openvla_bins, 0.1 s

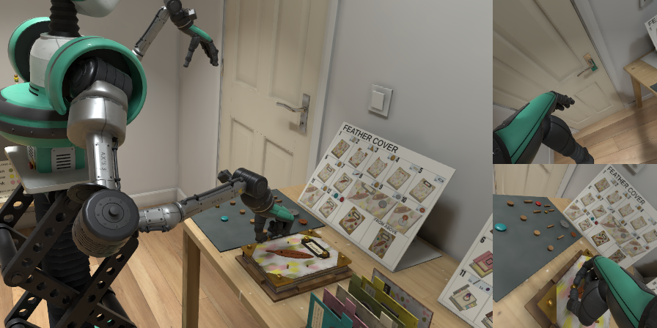R 56 195 1114, -8 93 37, 71 -21 67, 1, tips 18 35 106, 18 57 108, 7 45 63, -10 42 56, -22 41 51. L -158 -353 1551, -7 92 38, -81 17 -56, 96, tips 15 12 123, 21 -106 124, 4 -106 125, -13 -107 122, -28 -104 102. Base. Camera 651, 7 -92 -38

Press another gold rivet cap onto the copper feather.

132 129 126 128 128 128 0 128 128 128 128 128 128 128 128 128 128 128 128 128 128 128 128 128 128 128 128 128 255 128 128 128 128 128 128 128 128 128 128 128 128 128 128 128 128 128 128
